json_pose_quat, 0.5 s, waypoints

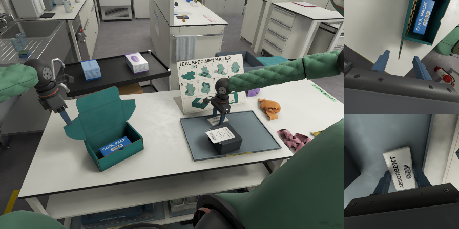R 774 -363 23, 0 0 -100, 100 1 0, 55. L 804 358 232, 4 -15 -99, -96 -27 0, 60. Base. Camera 43 235 774, 72 -31 -62, -39 -92 2
{"right": {"position": [0.774, -0.363, 0.023], "rotation": [0.000, -0.703, -0.712, 0.001], "gripper": 0.055}, "left": {"position": [0.804, 0.358, 0.232], "rotation": [0.046, 0.794, -0.603, 0.062], "gripper": 0.060}, "base": [0.000, 0.000, 0.000]}

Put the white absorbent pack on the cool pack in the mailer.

{"right": {"position": [0.775, -0.358, 0.108], "rotation": [0.001, -0.701, -0.713, 0.002], "gripper": 0.052}, "left": {"rotation": [0.047, 0.794, -0.603, 0.062]}}
